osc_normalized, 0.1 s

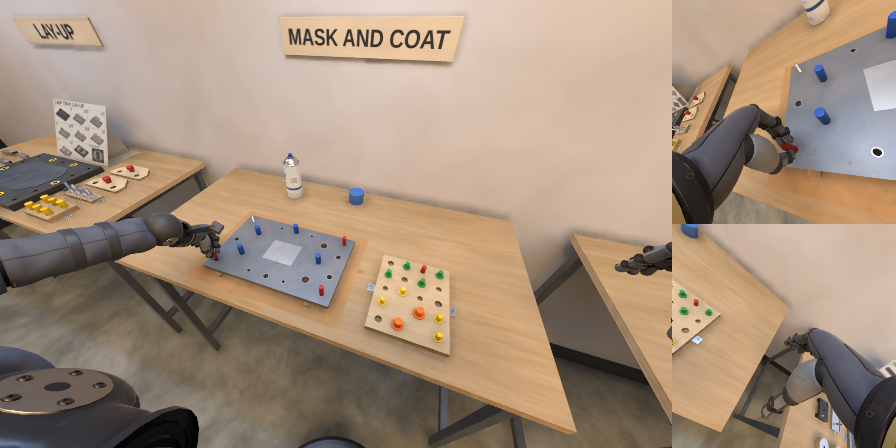R 460 -370 278, 0 0 -100, 100 0 0, 96, tips 15 -12 123, 21 106 124, 4 106 125, -13 107 122, -28 104 102. L 472 532 54, 0 -1 -100, -90 -45 0, 10, tips 15 -32 124, 24 -57 125, 6 -59 126, -10 -43 56, -22 -42 51. Base. Head 18 41. Camera 130 26 594, 72 23 -66, 31 -95 0

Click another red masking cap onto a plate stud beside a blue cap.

[0.000, 0.000, 0.000, 0.000, 0.000, 0.000, -1.00, 0.000, 0.000, 0.000, 0.000, 0.000, 0.000, 0.000, 0.000, 0.000, 0.000, 0.000, 0.000, 0.000, 0.000, 0.000, 0.000, 0.000, 0.036, 0.000, 0.000, 0.000, 0.59, 0.000, 0.000, 0.000, 0.000, -0.009, 0.000, 0.000, -0.009, 0.000, 0.000, 0.004, 0.013, -0.001, 0.003, 0.010, 0.000, 0.000, 0.000, 0.000, 0.000]
